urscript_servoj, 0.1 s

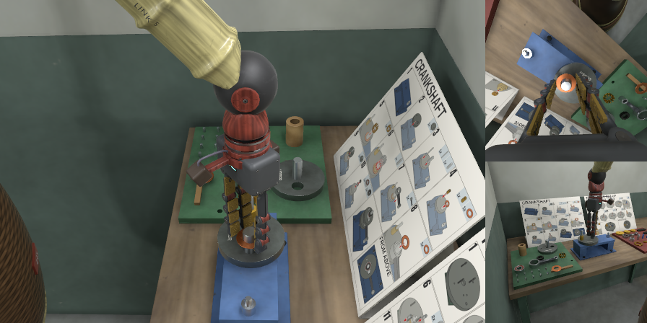R joints 18 20 32 89 0 40 -36, 575 -181 130, -1 0 -100, -31 95 0, 43. Torso joints 302. Camera 418 -713 743, 21 74 -64, 95 -31 -4
servoj([0.3214, 0.3416, 0.5504, 1.5561, -0.0016, 0.7000, -0.6345])
rq_move(171)
set_torso([0.302])

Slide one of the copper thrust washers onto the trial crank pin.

servoj([0.3221, 0.3466, 0.5557, 1.5562, -0.0009, 0.6875, -0.6358])
rq_move(189)
